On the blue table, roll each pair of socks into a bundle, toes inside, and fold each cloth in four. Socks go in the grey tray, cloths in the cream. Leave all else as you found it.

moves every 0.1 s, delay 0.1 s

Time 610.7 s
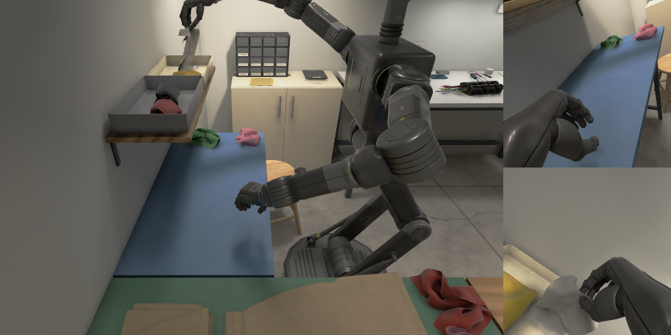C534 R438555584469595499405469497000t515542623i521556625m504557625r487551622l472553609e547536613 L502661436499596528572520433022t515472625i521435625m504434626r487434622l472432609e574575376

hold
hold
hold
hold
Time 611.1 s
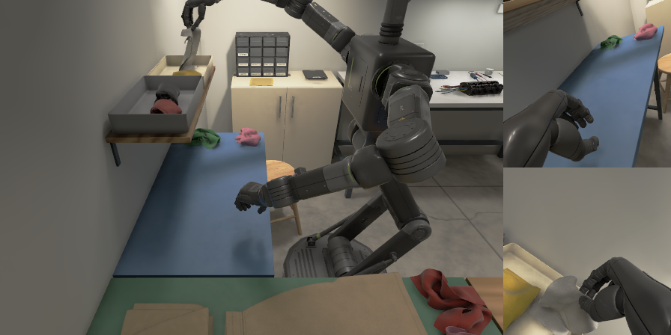C534 R440555584471596499404471498000t515542623i521556625m504557625r487551622l472553609e548536614 L502661436499596528572520433022t515472625i521435625m504434626r487434622l472432609e574575376

hold
hold
hold
hold
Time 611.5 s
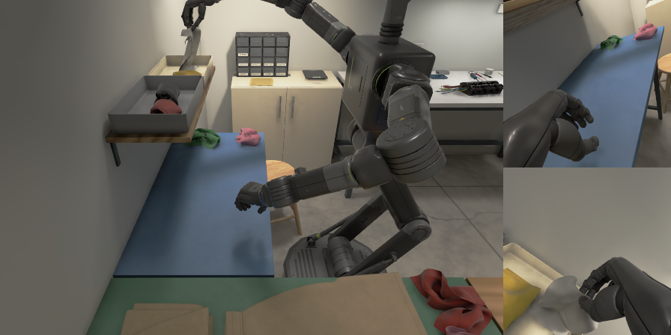C534 R440555584471596499404471497000t515542623i521556625m504557625r487551622l472553609e548536614 L502661436499596528572520433022t515472625i521435625m504434626r487434622l472432609e574575376

hold
hold
R504494501
R506490501e504493499
R508488500500500499500
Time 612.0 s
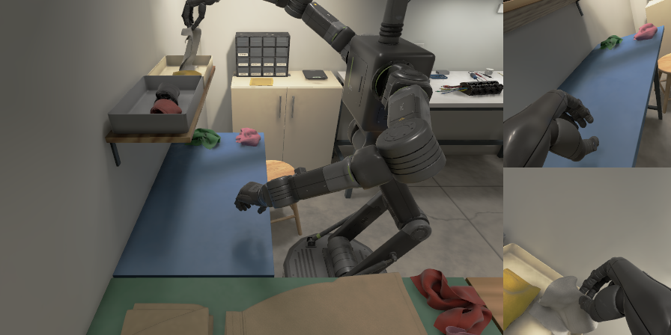C534 R440553584471596499404471498000t515542623i521556625m504557625r487551622l472553609e548536614 L502661436499596528572520433022t515472625i521435625m504434626r487434622l472432609e574575376

R508489500500500498500
R509492501
R511497501500500499500
R513498501500500498500
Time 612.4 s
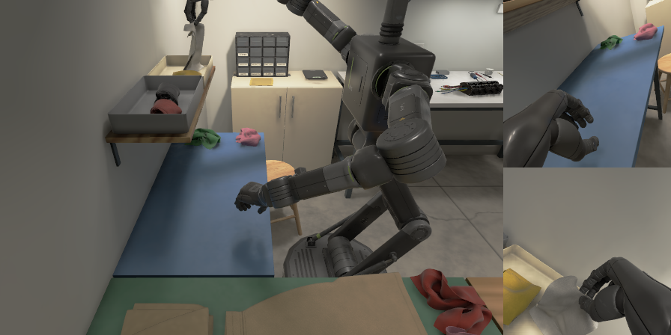C534 R443550584472596499404472498000t515542623i521556625m504557625r487551622l472553609e550533613 L502661436499596528572520433022t515472625i521435625m504434626r487434622l472432609e574575376

R513498502
R513498501500500499500
R512498501500500499500
hold
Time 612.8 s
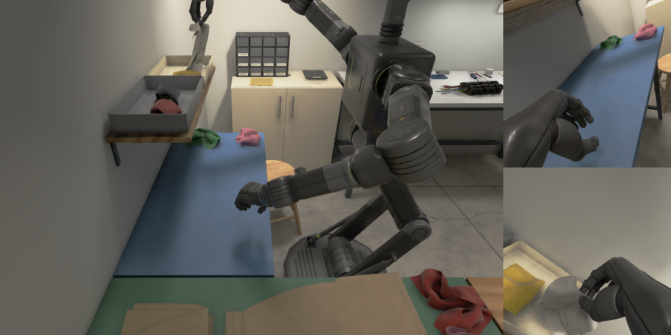C534 R449550585475597499403475498000t515542623i521556625m504557625r487551622l472553609e553533616 L502661436499596528572520433022t515472625i521435625m504434626r487434622l472432609e574575376

R503499500
hold
hold
hold
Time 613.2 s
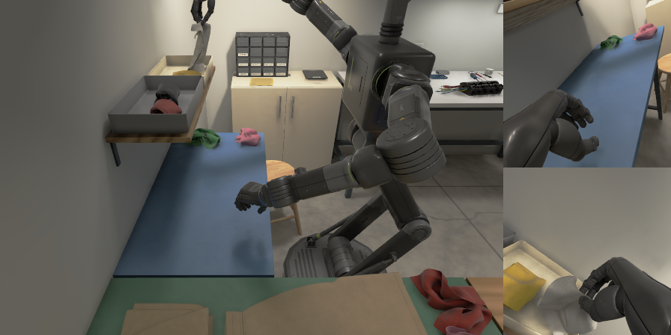C534 R450550584475597499403475497000t515542623i521556625m504557625r487551622l472553609e554533617 L502661436499596528572520433022t515472625i521435625m504434626r487434622l472432609e574575376

hold
hold
hold
hold
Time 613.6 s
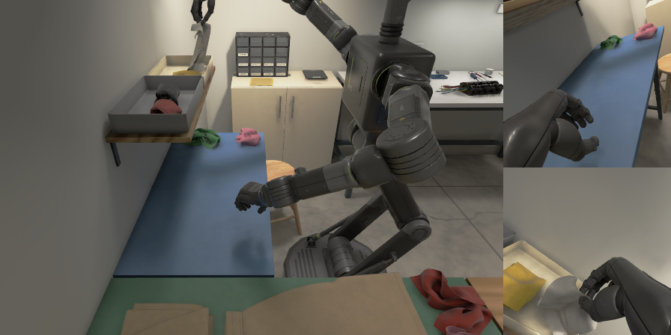C534 R450550585475597499403475497000t515542623i521556625m504557625r487551622l472553609e554533617 L502661436499596528572520433022t515472625i521435625m504434626r487434622l472432609e574575376

hold
hold
hold
R503496501500495500500
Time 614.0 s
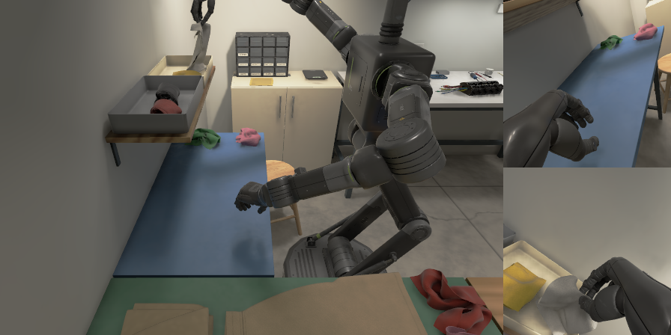C534 R450550585475597499403475497000t515542623i521556625m504557625r487551622l472553609e554533617 L502661436499596528572520433022t515472625i521435625m504434626r487434622l472432609e574575376

R505495502500490500500
R505495503500488500500
R505495503500487500500
R505495502499487500500
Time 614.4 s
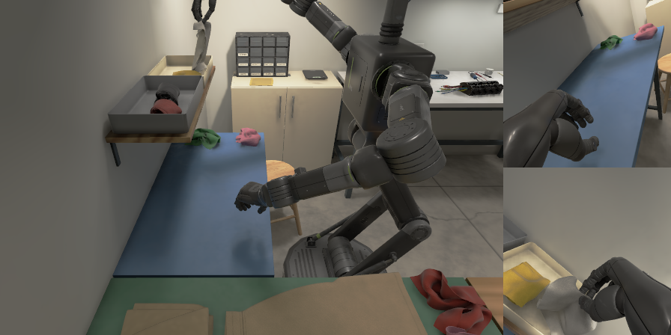C534 R451548585475597496405475484000t515542623i521556625m504557625r487551622l472553609e554535618 L502661436499596528572520433022t515472625i521435625m504434626r487434622l472432609e574575376

R505495502499488500500
R504496502500493500500
hold
hold
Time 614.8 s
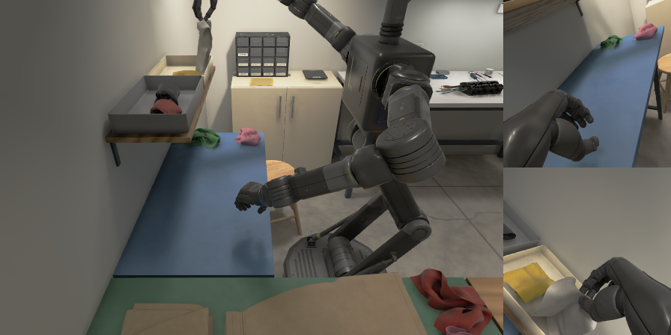C534 R452547585476597492408475471000t515542623i521556625m504557625r487551622l472553609e553537620 L502661436499596528572520433022t515472625i521435625m504434626r487434622l472432609e574575376

hold
hold
hold
hold
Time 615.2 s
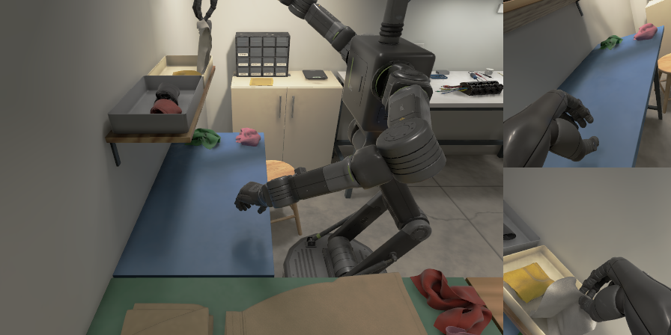C534 R452547585476597492408475471000t515542623i521556625m504557625r487551622l472553609e553537620 L502661436499596528572520433022t515472625i521435625m504434626r487434622l472432609e574575376

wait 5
R494500500500503501500
R487501499500505502500e495495492
R484502499499506502500
R484501499499507502500
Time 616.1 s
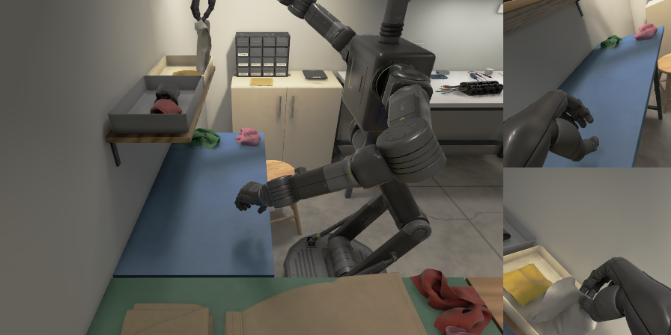C534 R450547585475597493407474473000t515542623i521556625m504557625r487551622l472553609e552537618 L502661436499596528572520433022t515472625i521435625m504434626r487434622l472432609e574575376

R485502499500507502500
R485502499500507503500
R485504500500506503500
R486506500500505503500
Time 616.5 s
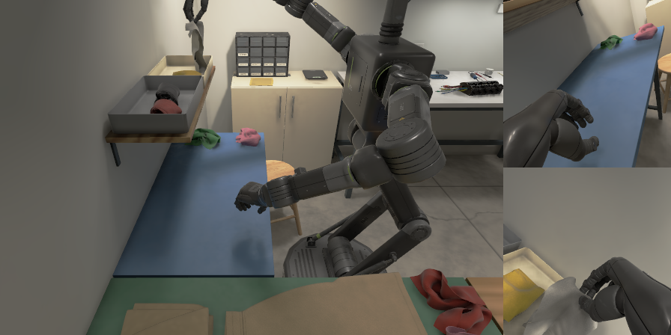C534 R441548585471596495406471484000t515542623i521556625m504557625r487551622l472553609e548536614 L502661436499596528572520433022t515472625i521435625m504434626r487434622l472432609e574575376

R486508501499504502500
R485509501499504502500
R485509500500505503500
R486509500500505503500
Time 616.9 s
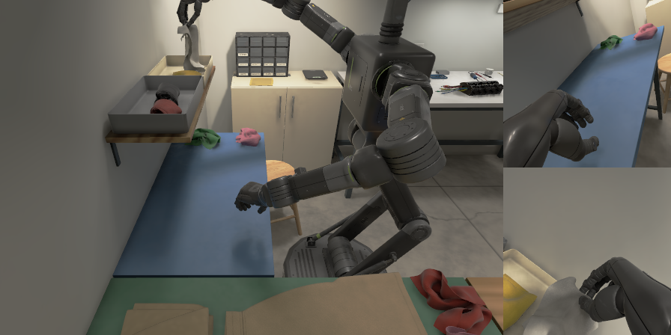C534 R434552585468595496406468491000t515542623i521556625m504557625r487551622l472553609e545537610 L502661436499596528572520433022t515472625i521435625m504434626r487434622l472432609e574575376

R487511500500503503500
R486513501500502503500e493504493
R486515501500502504500
R487513500500502504500
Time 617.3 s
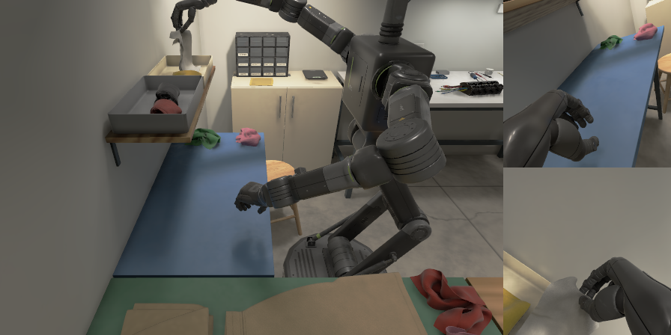C534 R427557584464593498407464496000t515542623i521556625m504557625r487551622l472553609e541539608 L502661436499596528572520433022t515472625i521435625m504434626r487434622l472432609e574575376

R493508500
hold
hold
R502498501
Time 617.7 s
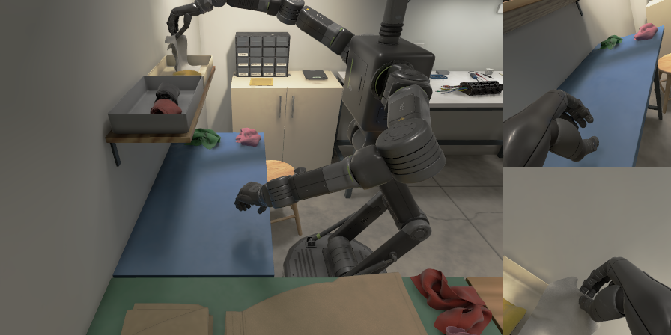C534 R423561584461592499408461497000t515542623i521556625m504557625r487551622l472553609e539541606 L502661436499596528572520433022t515472625i521435625m504434626r487434622l472432609e574575376

hold
hold
hold
hold
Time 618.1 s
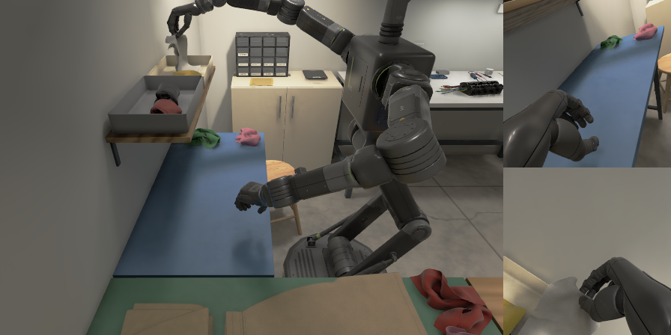C534 R423561584461592499408461497000t515542623i521556625m504557625r487551622l472553609e539541606 L502661436499596528572520433022t515472625i521435625m504434626r487434622l472432609e574575376

hold
hold
hold
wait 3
R493506501500501501500
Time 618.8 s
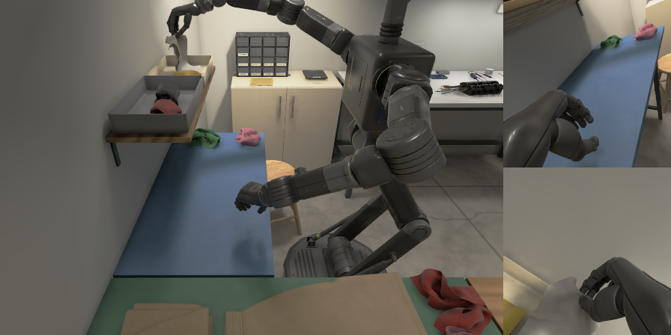C534 R423561584461592499408461497000t515542623i521556625m504557625r487551622l472553609e539541606 L502661436499596528572520433022t515472625i521435625m504434626r487434622l472432609e574575376

R485512501500501502500
R481515500500500502500
R481514501500500502500
R485512501500501502500
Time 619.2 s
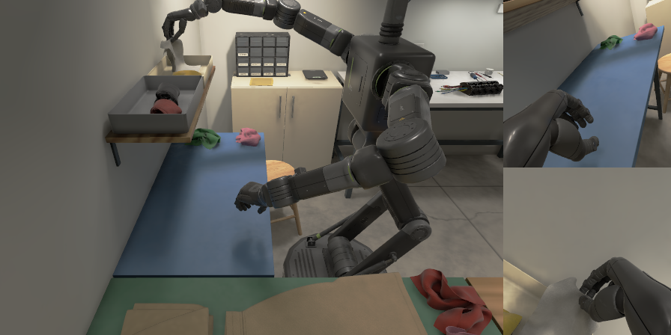C534 R417566584459591499409459498000t515542623i521556625m504557625r487551622l472553609e535545602 L502661436499596528572520433022t515472625i521435625m504434626r487434622l472432609e574575376

R489511501500501502500
R492509501
R492510501500500502500
R491510501500501502500
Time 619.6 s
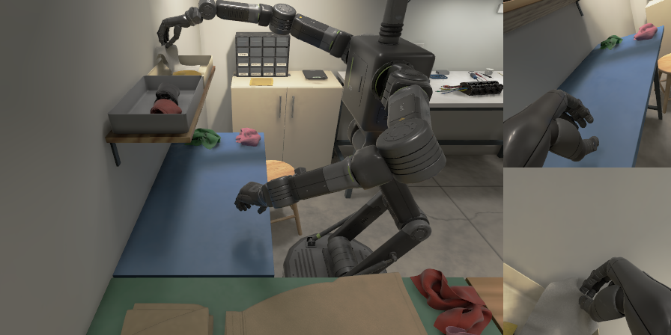C534 R411572584457590499410457499000t515542623i521556625m504557625r487551622l472553609e531549598 L502661436499596528572520433022t515472625i521435625m504434626r487434622l472432609e574575376

R491510501
R495505500500500501500
Ri499492497
Rt501511496
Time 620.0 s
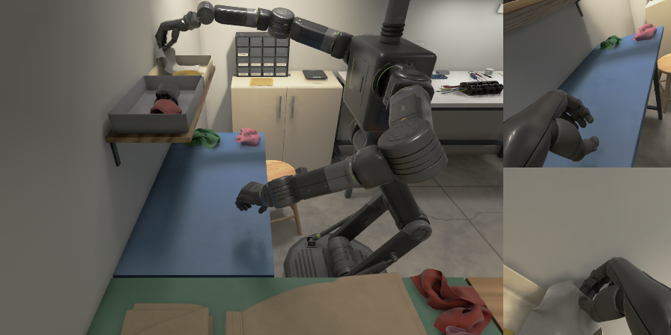C534 R409574584454589500411454499000t515541623i521557625m504555625r487551622l472553609e528553594 L503661436499596528572520433022t515472625i521435625m504434626r487434622l472432609e574575376

hold
hold
R505503501500499497500
R511503502500499496500
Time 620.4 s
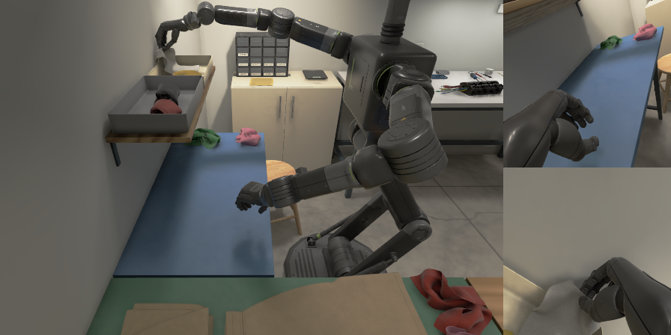C534 R409574584454589500411454499000t515541623i521556625m504556625r487551622l472553609e528553595 L503661436499596528572520433022t515472625i521435625m504434626r487434622l472432609e574575376

R516501503499499496500
R520499502499499497500e511489518
R523498502500499498500e514488519
R524501502500499498500e515490519
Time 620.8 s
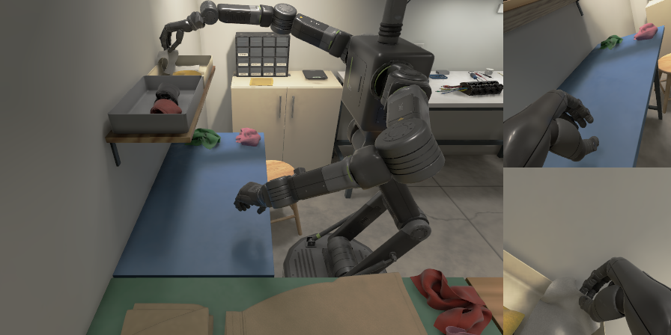C534 R415575585459591499409459498000t515541623i521556625m504557625r487551622l472553609e533550602 L502661436499596528572520434022t515472625i521435625m504434626r487434622l472432609e574575376

R523504502
R522506502500500498500
R520509502500500498500
R518512501500500498500
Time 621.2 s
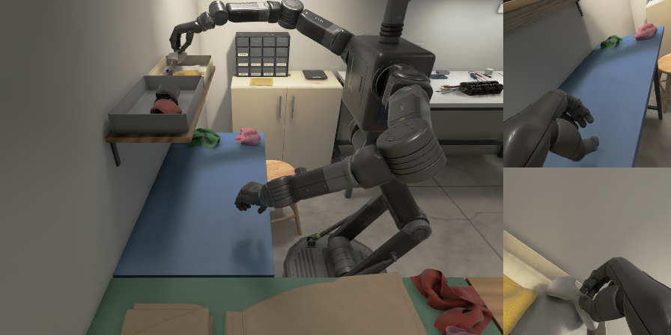C534 R424578585461592499408461498000t515541623i521556625m504557625r487551622l472553609e540546610 L502661436499596528572520433022t515472625i521435625m504434626r487434622l472432609e574575376

R518514501
R517513501500500499500
R514513501
R510514501
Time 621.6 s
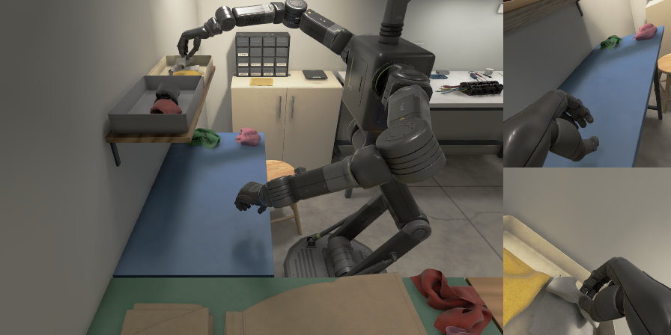C534 R431584586462593499407462498000t515541623i521556625m504557625r487551622l472553609e545546616 L502661436499596528572520433022t515472625i521435625m504434626r487434622l472432609e574575376

R508515501e502502504
R506514501e503501503
R505507500
R503501501
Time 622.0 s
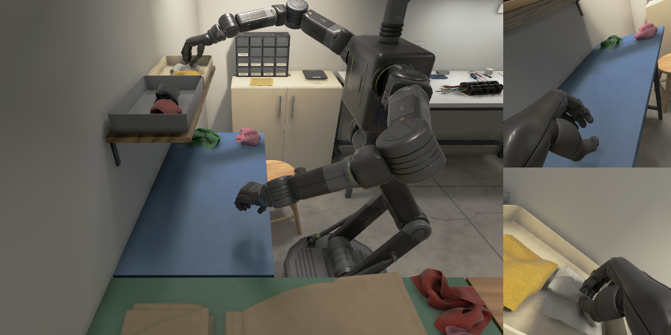C534 R434590586462593499407462498000t515541623i521556625m504557625r487551622l472553609e547547619 L502661436499596528572520433022t515472625i521435625m504434626r487434622l472432609e574575376

hold
hold
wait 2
R501500500
hold
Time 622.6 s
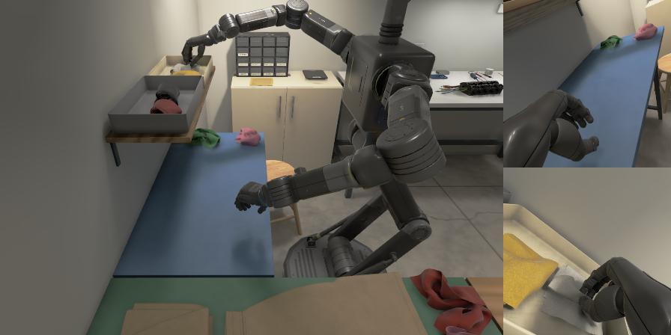C534 R434590586463593499407463498000t515541623i521556625m504557625r487551622l472553609e547547619 L502661436499596528572520433022t515472625i521435625m504434626r487434622l472432609e574575376

hold
R501499500
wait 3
R502503500
R503506500
R503504501500500498500t501507498i500495498m500496499r500501500l500501500
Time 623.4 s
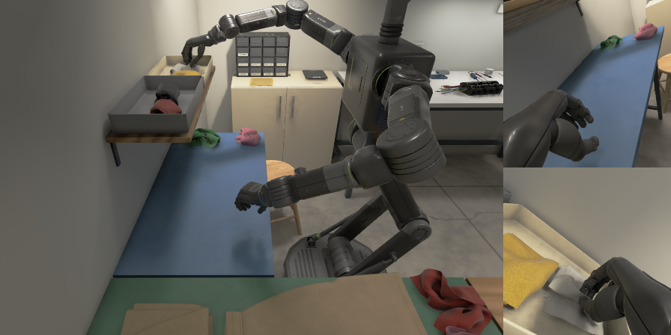C534 R434591586462593499407462498000t515541623i521556625m504557625r487551622l472553609e547548619 L502661436499596528572520433022t515472625i521435625m504434626r487434622l472432609e574575376

R502500502500500496500t501500500i500499499m500499499r500505500l500505500
R502498501500500496500t500495501i500502500m500501500r500507500
R502499500500500496500t500493501i500503500m500502499r500507500l500506500
R502498501500500496500t499492501i500504500m500503500r500505500l500505500
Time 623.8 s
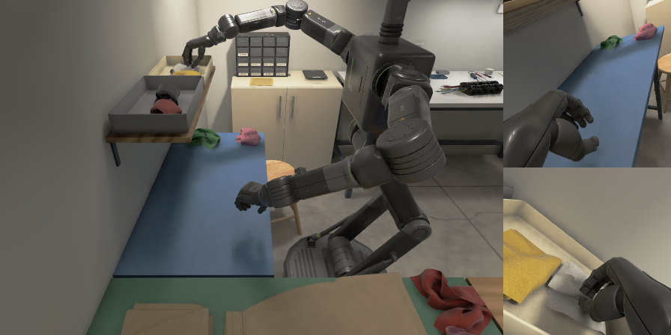C534 R435592586467594499406467498002t515540623i521557625m504557625r487555622l472557609e546547619 L502661436499596528572520433022t515472625i521435625m504434626r487434622l472432609e574575376

R502498501500500495500m500503500r500503500l500504500
R502498501500500495500t500497500i500503500m500503500r500503500l500504500
R502498500500500496500t500498500i500503500m500503500r500503500l500504500
R502497500500500496500t500498500m500503500r500503500
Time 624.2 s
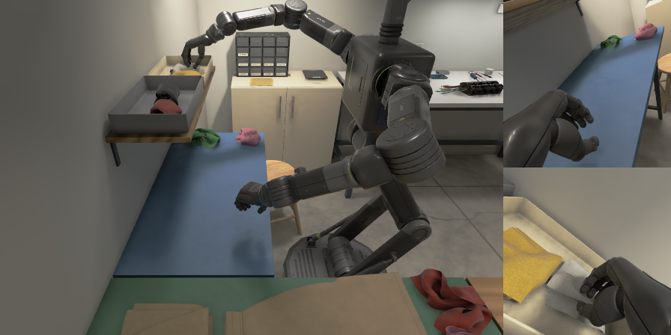C534 R435592586474596499404473498013t515533624i521561625m504560625r487561622l472562609e545547617 L502661436499596528572520433022t515472625i521435625m504434626r487434622l472432609e574575376

R503497500501500495500t500497500i500503500m500503500r500503500l500503500
R503498500500500495500t500497500i500503500m500503500r500503500l500503500
R503498501500500495500t500497500m500503500r500503500
R504498501500500495500t500497500i500503500m500503500r500503500l501503500
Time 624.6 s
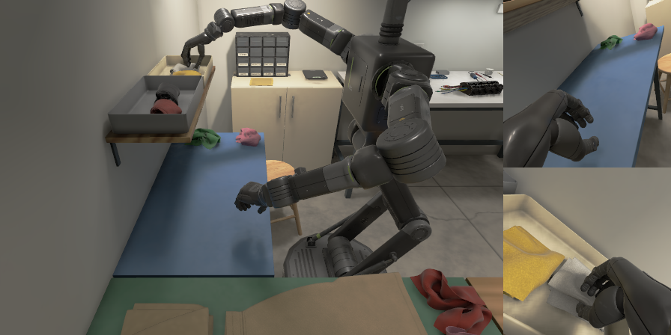C534 R436592586480598499402480498019t515530624i521564625m504564625r487564622l472567609e544547615 L502661436499596528572520433022t515472625i521435625m504434626r487434622l472432609e574575376

R504498501500500496500t500497500i500503500m500503500r500503500l501503500
R503498500500500496500t500497500i500503500m500503500r500503500l500503500
R503498500500500495500
hold
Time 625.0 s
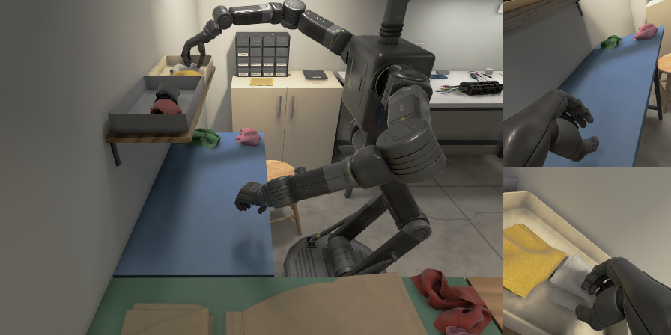C534 R438591586487599499401487498026t514526624i521568625m504568625r487568622l473570609e542547614 L502661436499596528572520433022t515472625i521435625m504434626r487434622l472432609e574575376

hold
hold
R498493501
R494486500
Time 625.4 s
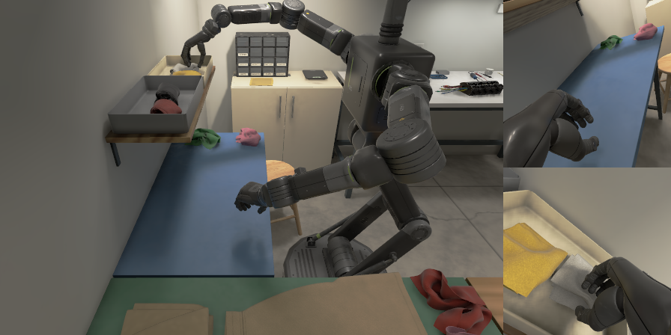C534 R438591586490599499401490497028t514525624i521568625m504569625r487569622l472571609e542546613 L502661436499596528572520433022t515472625i521435625m504434626r487434622l472432609e574575376

R493484499e493494488
R492485498t501501500i500499500m500499500r500499500l500499500
R491488499500500501500t501504499i500500501m500499500
R490493500500500502500t500502500r500498500l500498500
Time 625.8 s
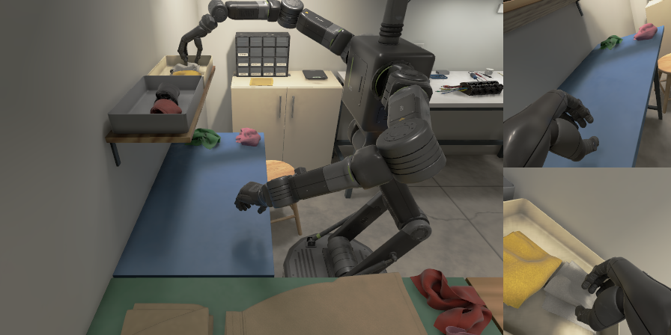C534 R435586585490599499401490497028t515525624i521568625m504569625r487569622l472571609e539545609 L502661436499596528572520433022t515472625i521435625m504434626r487434622l472432609e574575376

R488495500500500502500r500498500
R488495500500500503500t500505499i500497499m500499500r500497500l500497500
R488495499500500503500t500499500i500498499
R489496500t501503499i500496499
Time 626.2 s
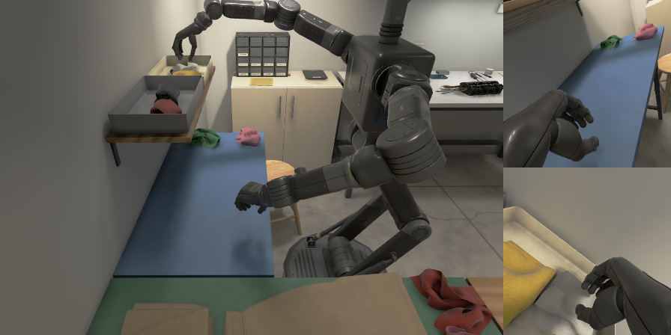C534 R429583585487599499401487497024t515528624i521568626m504568625r487567622l472569609e536546604 L502661436499596528572520433022t515472625i521435625m504434626r487434622l472432609e574575376

R494496500500500501500t500499501i500499500m500499500
R499498501500500501500t500501500m500500501
Rt500506499i500498500m500498500
Rt500499500i500499500
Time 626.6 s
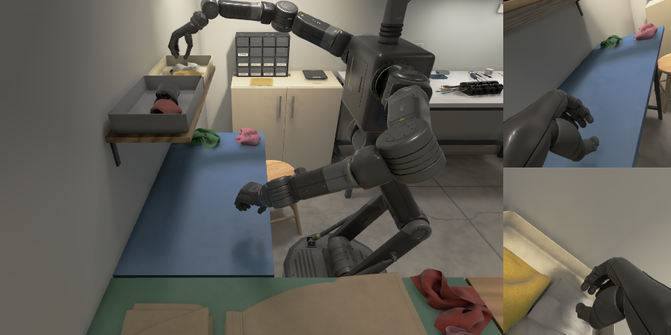C534 R425582584485599499401485497021t515529624i521565625m504567625r487565622l472567609e533547601 L502661436499596528572520433022t515472625i521435625m504434626r487434622l472432609e574575376

Rt500502500m500499500
R501499500t500496501m500499500
R503501501500500499500t500495501i500504501m500503501r500503500l500503500
R506504503500500498500m500503500
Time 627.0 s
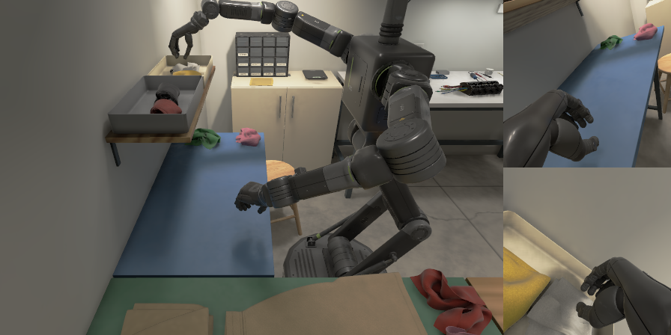C534 R426582585485599499401485497019t515530624i521564625m504565625r487565622l472567609e533547601 L502661436499596528572520433022t515472625i521435625m504434626r487434622l472432609e574575376

R509506504500500497500t500493500i500506500m500505500r500506500l500506500
R510506505500500496500m500504500
R510505505500500496500t500496500i500503500
R509506505500500496500t500495500i500505500m500505500r500504500l500505500
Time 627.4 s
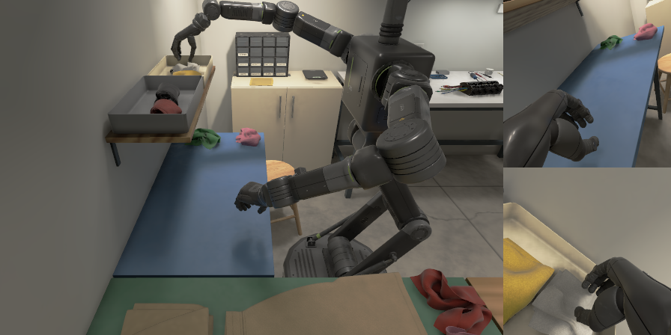C534 R428585586489599500401489497031t515524624i521570625m504570625r487571622l472572609e534548603 L502661436499596528572520433022t515472625i521435625m504434626r487434622l472432609e574575376

R509506505500500496500i500505500r500504500
R509507504500500496500t500494500i500506500m500506500r500506500l500506500
R507506503500500496500
R504507503
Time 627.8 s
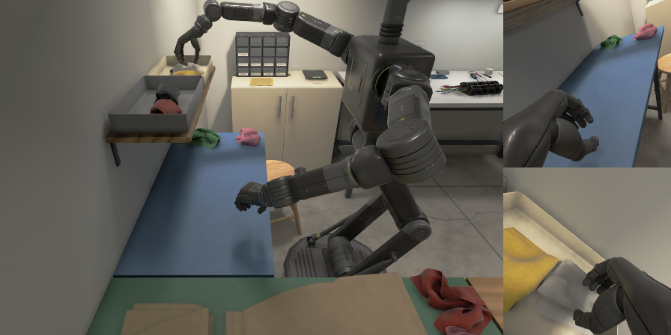C534 R433588588496600500400496497043t515518624i521576625m504576626r487576622l472579610e535548605 L502661436499596528572520433022t515472625i521435625m504434626r487434622l472432609e574575376

R502507501500500499500
R501507501500500499500
R501507500500500499500
R501507500500500499500e498500497
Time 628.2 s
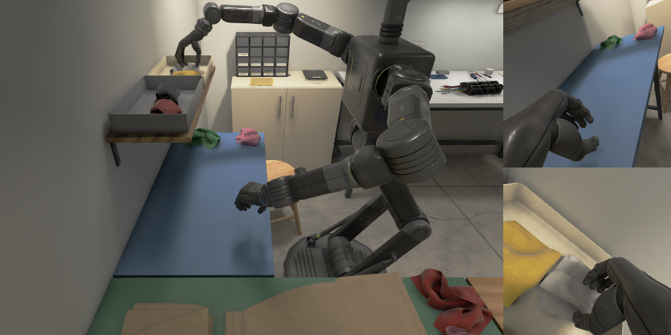C534 R433592588499600500400499497046t515516624i521577625m504578626r487578622l472580609e535549605 L502661436499596528572520433022t515472625i521435625m504434626r487434622l472432609e574575376

R502506501500500499500t500504500i500499500m500499500r500498500l501498500
R503501501t501508499i500496499m500498499r500494500l501494500
R504500501t500504500i500496500m500496500r500496500l500496500
R504500501t500504500m500498500r500495500l500495500
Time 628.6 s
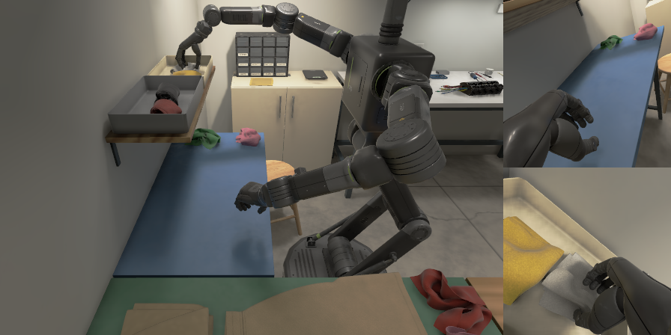C534 R433594588500600500400500497040t515521624i521575625m504576625r487574622l473576609e535549605 L502661436499596528572520433022t515472625i521435625m504434626r487434622l472432609e574575376

R504499501t500508499i500496500m500497500r500497500
R504499501t501514497i500493499m500496499r500496500l500496500
R504500501i500493499m500495499r500497500l500497500
R504499501t501509498i500493499m500495499r500496500l500496500
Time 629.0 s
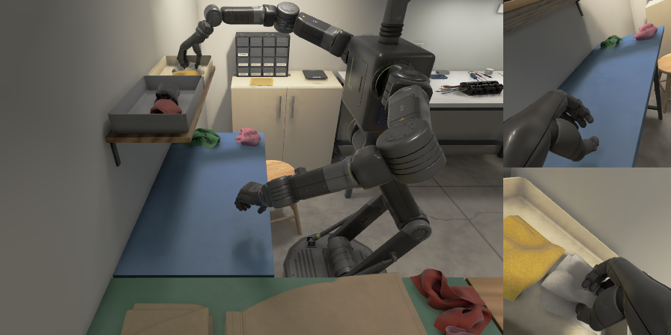C534 R434594588500600500400500497029t516528623i521571625m504573625r487571622l473573609e536549606 L502661436499596528572520433022t515472625i521435625m504434626r487434622l472432609e574575376

R504499501t500505499r500496500
R504499500t500504500i500496500m500496500l500497500
R504499500t500503500i500497500r500497500l500497500
R504499501t500504500i500496500m500496500r500497500l500496500
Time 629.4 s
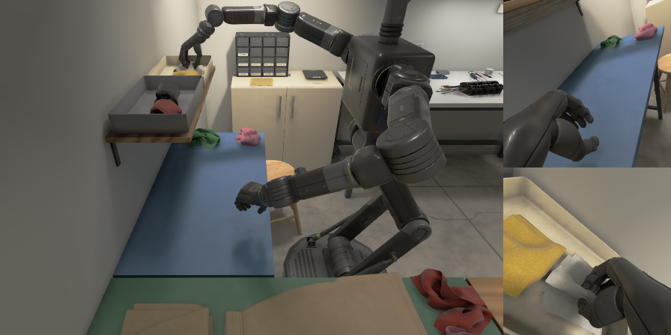C534 R436594588500600500400500497014t516537621i521564624m504568624r487566622l472568610e537549607 L502661436499596528572520433022t515472625i521435625m504434626r487434622l472432609e574575376

R504500501t500504499i500496499m500496500r500496500l500496500
R504500501t500504499i500496499m500496500l500497500
Rt500504499i500497499m500496499r500497500l500497500
Rt500504499m500496499
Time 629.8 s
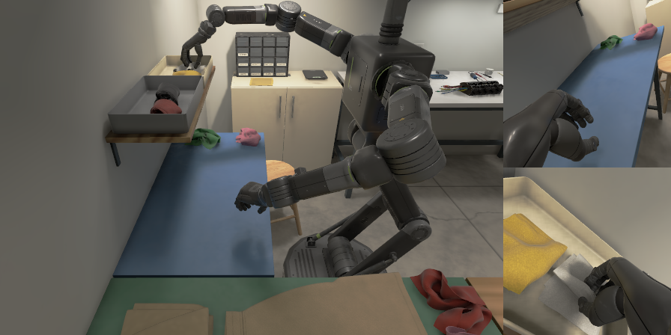C534 R437594588500600500400500497009t516539621i521560624m504566625r487562622l472564610e538548608 L502661436499596528572520433022t515472625i521435625m504434626r487434622l472432609e574575376

Rt500504499i500498500m500496499r500498500
Rt500504499i500498500m500497500l500499500
Ri500497500r500498500l500498500
Rt500504499m500498500
Ri500497499m500498499r500498500l500498500
Rt500505498i500496499m500497499
R501499500t500506498l500499500
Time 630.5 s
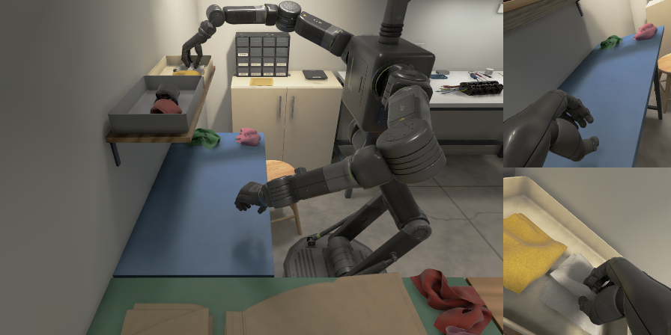C534 R437594588500600500400500497004t516541622i521559624m504561624r487558622l472560610e538548609 L502661436499596528572520433022t515472625i521435625m504434626r487434622l472432609e574575376

R500498500r500499500
Rl500499500
Rr500499500
R500499501m500498500
R500498501
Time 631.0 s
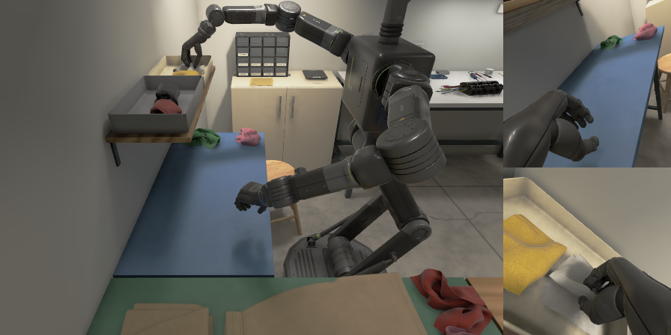C534 R437594588500600500400500497003t516541622i521558624m504560624r487557622l472559610e537548608 L502661436499596528572520433022t515472625i521435625m504434626r487434622l472432609e574575376

Ri499496499
R501498500t500506498m500498499r500499500l500499500
R501496500
R500489501500500503500
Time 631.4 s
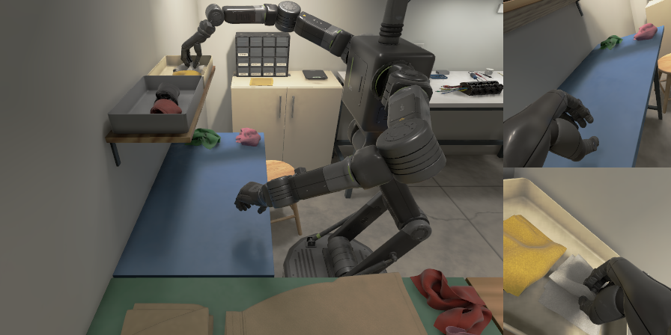C534 R436593588500600500400500497003t516541622i520558624m504560624r487556622l472558610e537548608 L502661436499596528572520433022t515472625i521435625m504434626r487434622l472432609e574575376

R498483501500500506500
R498479501500500507500
R497479500500500507500
R494482500499500507500
